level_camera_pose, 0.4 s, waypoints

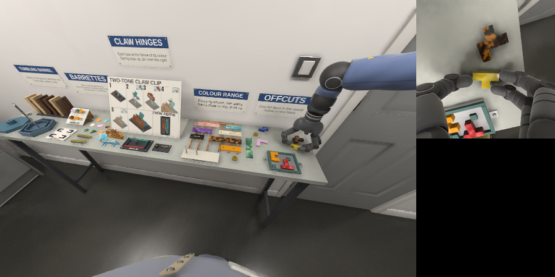R 450 529 488, 3 100 -2, 87 -3 -49, 41, tips 0 -36 159, 15 35 161, -15 21 160. Base. Camera 541, 0 69 72, 100 1 0
R613632372503600498587497451041t500500500i500500500m500500500 B500500500

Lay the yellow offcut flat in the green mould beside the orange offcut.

R613632372503600498587497451038m500492500
